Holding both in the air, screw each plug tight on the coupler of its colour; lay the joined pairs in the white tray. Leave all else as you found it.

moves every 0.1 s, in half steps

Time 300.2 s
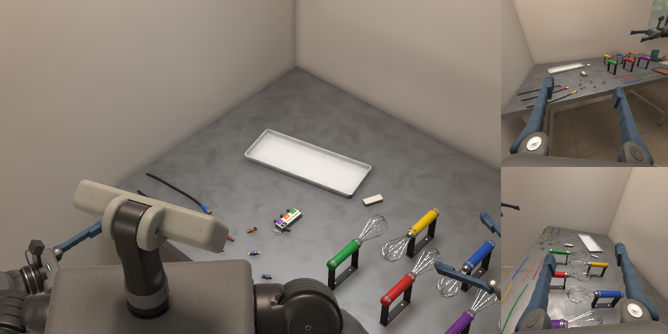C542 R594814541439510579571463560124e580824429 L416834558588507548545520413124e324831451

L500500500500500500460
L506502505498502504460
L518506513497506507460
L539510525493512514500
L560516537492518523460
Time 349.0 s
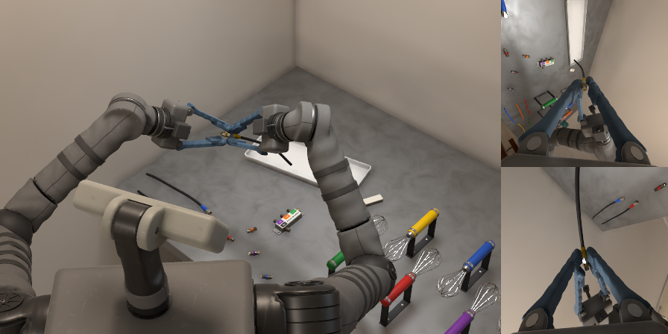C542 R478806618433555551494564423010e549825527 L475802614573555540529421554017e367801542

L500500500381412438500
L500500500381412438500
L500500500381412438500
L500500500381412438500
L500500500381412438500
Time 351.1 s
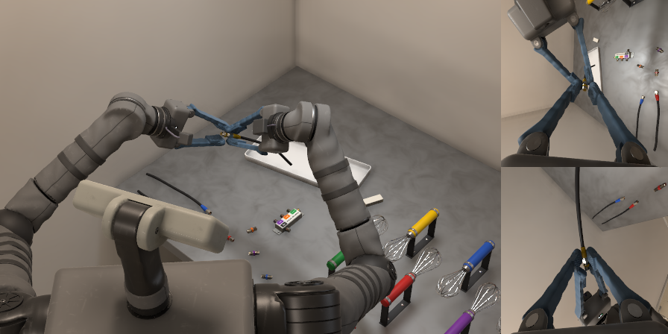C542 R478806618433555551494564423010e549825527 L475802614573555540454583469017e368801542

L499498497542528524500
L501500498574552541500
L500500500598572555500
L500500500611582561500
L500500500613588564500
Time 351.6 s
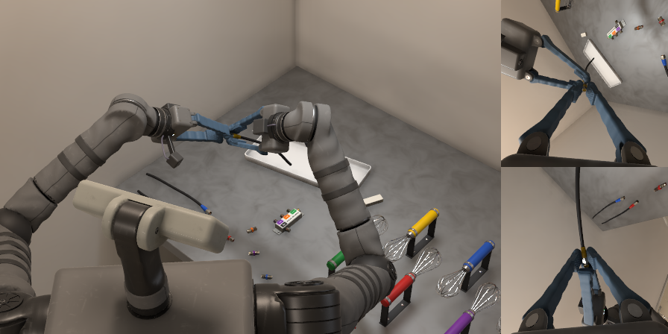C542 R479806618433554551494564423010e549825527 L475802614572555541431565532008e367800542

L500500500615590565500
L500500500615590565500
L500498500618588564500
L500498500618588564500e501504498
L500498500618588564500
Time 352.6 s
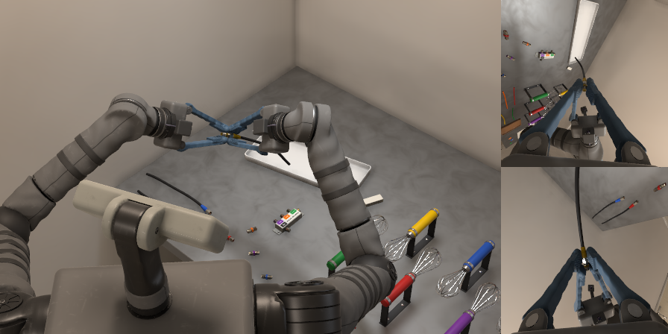C542 R479806618433555551494564423010e550825527 L475802614572556541529422555008e366799542

L500500500616590563500
L501500498618588564500
L501500498618588564500
L500500500618588564500
L500500500615590565500
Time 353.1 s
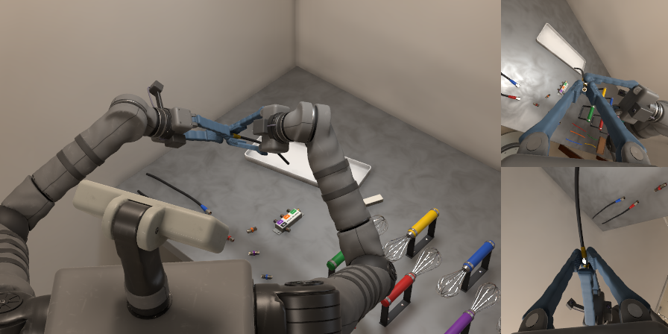C542 R479806618433554551493564423010e549825527 L475802614572555541569438463008e366799542

L500500500615590565500
L500500500610586562500
L500500500583564545500
L500500500549538527500
hold
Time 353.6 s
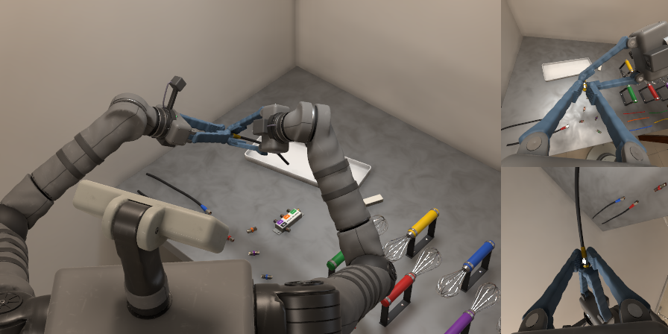C542 R478806618433555551494564423010e549825527 L475802614572556541551496414008e365798542

hold
hold
hold
L500500500499498497510
L500500500490492493509
L500500500460468477500e505508498
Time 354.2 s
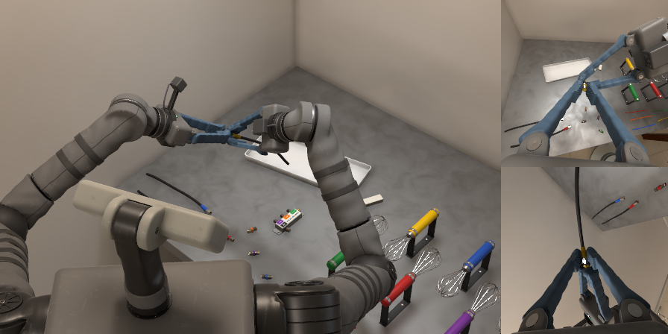C542 R478806618433555551494564423010e549825527 L475802614572555541551497414008e365798542

L500500500426444459500
L500500500398424444500
L500500500386414438500
L500500500381410433500
L500500500381408433500
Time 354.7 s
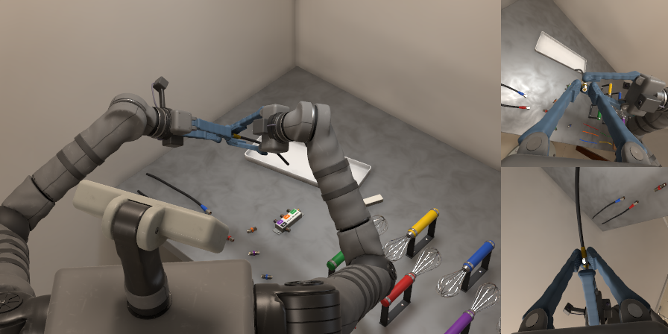C542 R478806618433555551494564423010e549825527 L475802614573555541569436464017e366799542

L500500500379408432500
L500500500378408434500
L500500500378408434500
L500500500384412437500
L500500500416434454500
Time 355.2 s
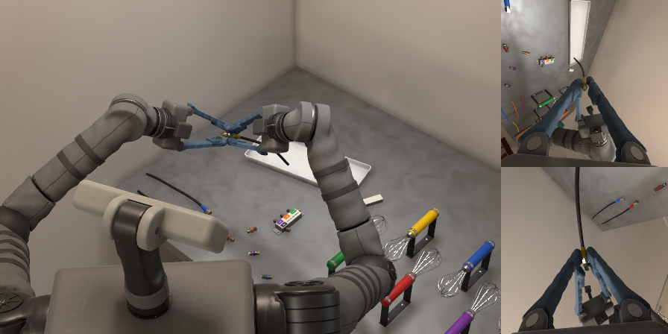C542 R478806618433555551494564423010e549825527 L475802614572555541526423559017e366799542

L500500500449462472500
hold
hold
L500500500498498499500
hold
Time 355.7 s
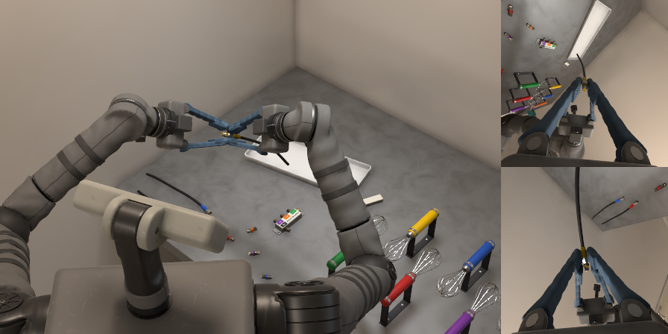C542 R478806618433555551494564423010e549825527 L475802614572555541505436577017e366799542

hold
hold
L497502501504498506483
L497502501511500514500
L497502501536520528500
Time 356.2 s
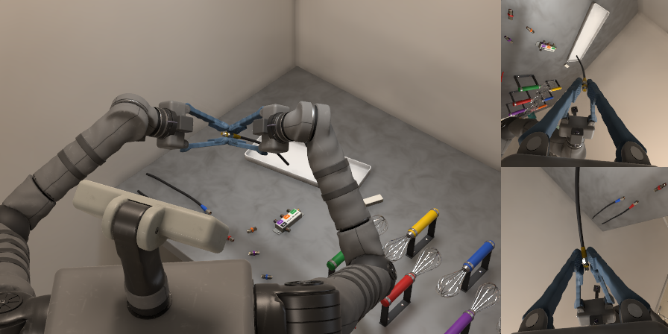C542 R478806618433555551494564423010e549825527 L475802614570557543507434575008e366798542

L499500502562546542500
L500500500581566553500
L500500500592576558500
L500500500595580560500
L498502499597582561500e498500499
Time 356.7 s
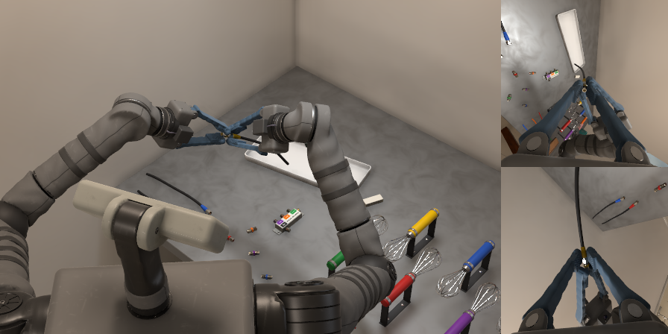C542 R478806618433555551494564423010e549825527 L475802614568558544556419519008e366796543

L498502499597582561500
L498502499597582561500
L500502500597582561500
L500500500597582561500
L500500500597582561500
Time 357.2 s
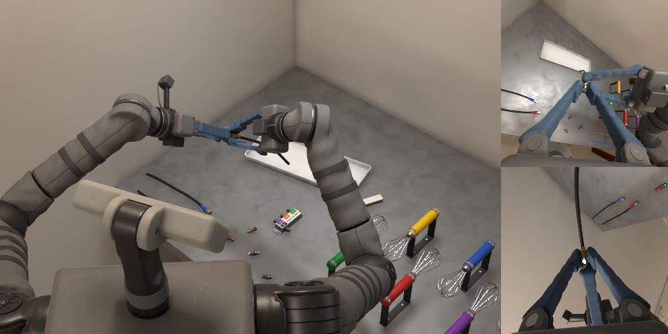C542 R478806618434555551494564423010e549825527 L475802614569558544570462440008e366796543

L500500500592578558500
L500500500568558543500
hold
L499500502517514510500
hold
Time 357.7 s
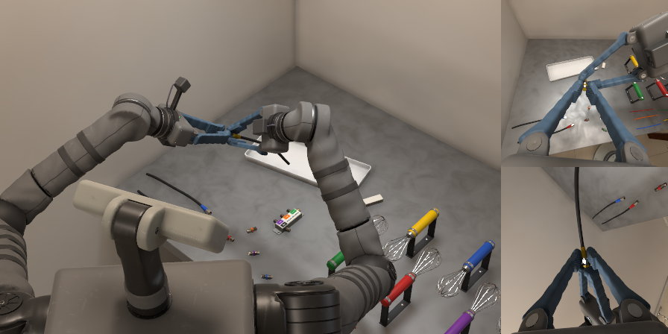C542 R478806618433555551493564423010e549825527 L475802614569558544552503415008e365795543

hold
hold
L500500500500500500514
hold
hold
hold
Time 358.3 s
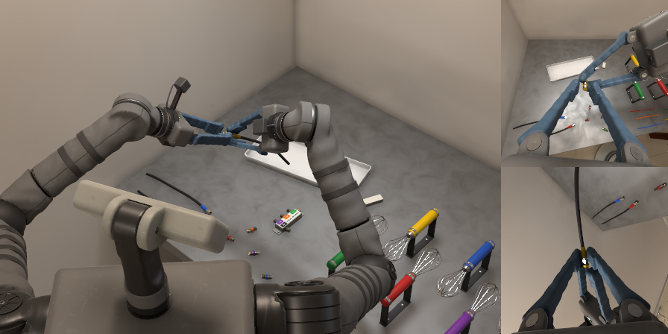C542 R478806618433555551494564423010e549825527 L475802614569558544552504414022e365795543

L499498497
L489492490502500501500
L479490479498496499500
L475504459480484491500
R502500501501500498500 L479524441457466480500
R509504504506496492500 L493540435428448464500
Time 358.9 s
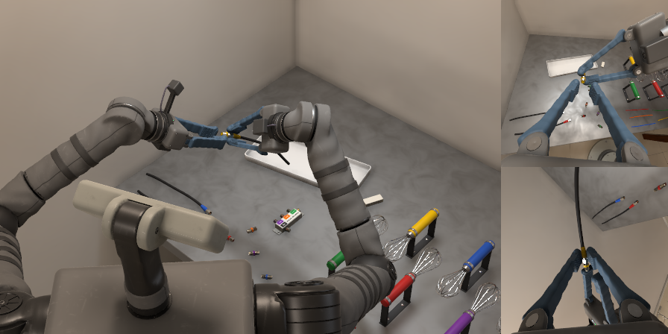C542 R478806618433555551494564423010e549825527 L472802609568559544557495418022e361795541

R524510511514490480500 L503548437409434453500
R544522523528478460500 L510550445397426447500
R569532537540466439500 L514552451390422446500
R591546547552452418500 L514550456389418450500e506530492
R609554555557442403500 L518550457388418452500
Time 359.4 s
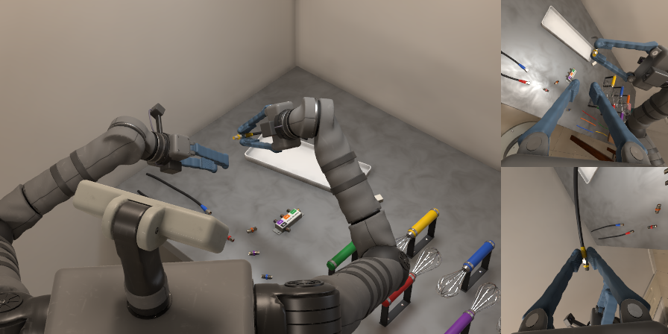C542 R487811623442562552524575438010e557818528 L473812599569562537572435475022e359800539

R619560558556432394500 L519546460387416454500
R626564561552426390500 L518546462386416456500
R628568562545420389500 L517546464385414457500
R627572564539416388500e525434514 L519546465386414460500
R626576566530412388500 L519546465385414464500
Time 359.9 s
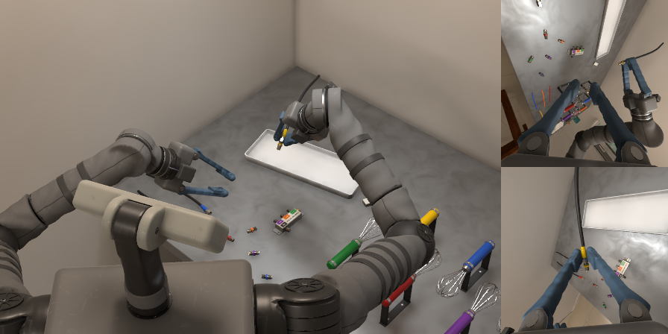C542 R510823635466577554589545491010e567802530 L476821591570565528538433564022e360805537

R626582566523410389500 L520544467386414466500
R623586567515410392500 L520544467385414468500
R622592566509412396500 L519544469383412472500
R613598564502414402500 L521544470382412474500
R605604564498420411500 L520542472382412478500
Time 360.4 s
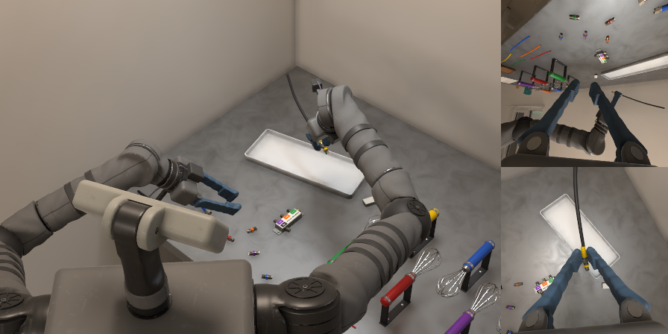C542 R534840648494586551584477549010e564793536 L480829585572567518478498598022e362808537

R587606559495434427500 L520542472383412481500
R569604550493448444500 L520540472384414483500
R545590536495466463500 L520538476386416484500
R526570525498480477500 L521534479393424488500e516514499
R510544516 L518526486410438489500
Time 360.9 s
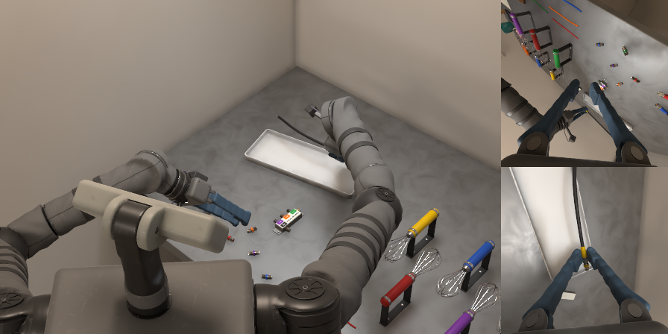C542 R547859657509587548550454574010e551794543 L484837580573568507438563546022e364809537

R501524507 L514516493432456490500
R498510504 L508508497459472494500
hold
hold
hold
